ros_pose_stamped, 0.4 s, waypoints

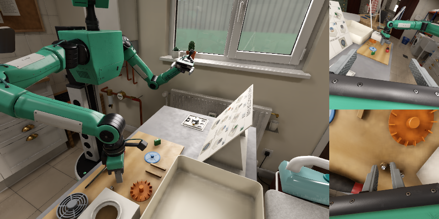R 536 -551 35, 1 1 -100, 51 -86 -1, 25. L 580 101 269, 0 -100 -7, -98 -1 19, 110. Base. Camera 810 -886 525, -28 84 -47, 94 33 3
right_pose: {position: {x: 0.5360, y: -0.5511, z: 0.0354}, orientation: {x: -0.965, y: -0.262, z: -0.005, w: 0.006}}
right_gripper: {position: 0.0246}
left_pose: {position: {x: 0.5804, y: 0.1013, z: 0.2694}, orientation: {x: 0.565, y: -0.465, z: 0.433, w: 0.526}}
left_gripper: {position: 0.1100}
base: {forward: 0.0000, left: 0.0000, turn_left: 0.000}

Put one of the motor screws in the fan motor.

right_pose: {position: {x: 0.5354, y: -0.5510, z: 0.0320}, orientation: {x: -0.965, y: -0.262, z: -0.005, w: 0.002}}
right_gripper: {position: 0.0000}
left_pose: {position: {x: 0.5801, y: 0.1014, z: 0.2696}, orientation: {x: 0.565, y: -0.466, z: 0.434, w: 0.526}}
